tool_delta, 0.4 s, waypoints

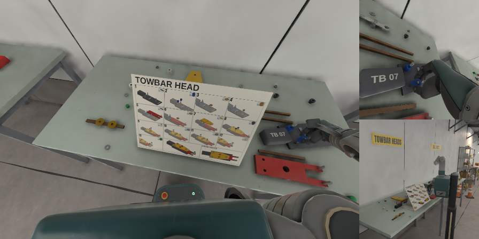R 488 473 194, 4 100 1, 58 -3 82, 14, tips 16 31 124, 24 60 126, 6 60 125, -10 43 56, -22 42 50. Base. Head -3 59. Camera 538, 0 86 51, 100 0 0

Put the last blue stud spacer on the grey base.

R500499524500500500486t499521493i498489497m500487494r500500500l500500500 B500500500
